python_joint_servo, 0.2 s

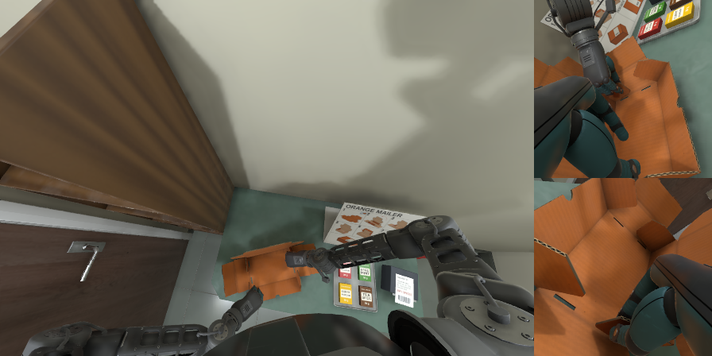R joints 26 45 -112 97 -28 -19 41, 144 -123 859, 17 -5 -98, 4 100 -5, 0, tips 16 38 123, 17 49 125, 7 45 63, -11 43 55. L joints 17 50 -115 118 -45 -44 60, 45 81 959, 13 0 -99, -34 94 -4, 14, tips 15 -25 124, 16 -65 125, 6 -44 74, -10 -40 66. Torso joints 671. Base. Head -12 69. Camera 215 -12 1809, 35 -8 -93, -21 -98 0
right.servo_j([0.457, 0.787, -1.948, 1.696, -0.490, -0.336, 0.719])
right.gripper.move(0.000)
right.move_thumb(0.016, 0.038, 0.123)
right.move_index(0.017, 0.049, 0.125)
right.move_middle(0.007, 0.045, 0.063)
right.move_ring(-0.011, 0.043, 0.055)
left.servo_j([0.289, 0.870, -2.014, 2.057, -0.791, -0.775, 1.052])
left.gripper.move(0.014)
left.move_thumb(0.015, -0.025, 0.124)
left.move_index(0.016, -0.065, 0.125)
left.move_middle(0.006, -0.044, 0.074)
left.move_ring(-0.010, -0.040, 0.066)
torso.move(0.671)
base.move(0.000, 0.000, 0.000)
head.move(-0.211, 1.201)

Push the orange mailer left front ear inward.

right.servo_j([0.460, 0.781, -1.950, 1.684, -0.485, -0.331, 0.720])
right.move_thumb(0.018, 0.065, 0.110)
right.move_index(0.022, 0.023, 0.109)
right.move_ring(-0.010, 0.043, 0.056)
left.servo_j([0.283, 0.883, -2.019, 2.039, -0.839, -0.748, 1.066])
left.gripper.move(0.013)
left.move_thumb(0.015, -0.024, 0.124)
left.move_index(0.015, -0.070, 0.125)
left.move_middle(0.006, -0.044, 0.075)
left.move_ring(-0.010, -0.040, 0.067)
